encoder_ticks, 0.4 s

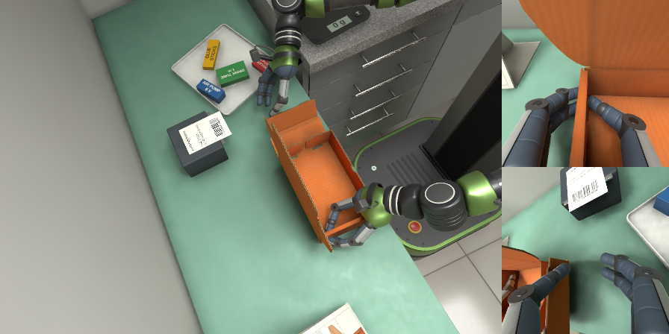R joints 25 -7 92 73 -85 54, 512 -228 879, 58 33 -74, -3 -91 -42, 45, tips 0 -31 146, 12 30 147, -12 31 147. L joints -9 -14 89 61 -37 34, 526 111 829, 83 2 -55, -5 -99 -10, 5, tips 0 10 144, 12 -13 146, -12 -11 145. Torso joints 713. Base. Camera 669 244 1656, -6 -40 -91, -90 42 -13
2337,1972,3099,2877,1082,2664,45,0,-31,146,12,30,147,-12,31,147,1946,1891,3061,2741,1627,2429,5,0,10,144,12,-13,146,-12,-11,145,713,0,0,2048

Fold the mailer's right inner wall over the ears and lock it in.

2332,1976,3095,2876,1087,2667,45,0,-31,146,12,31,147,-12,31,146,1952,1896,3019,2837,1647,2335,0,0,4,141,12,-5,143,-12,-5,143,712,0,0,2048
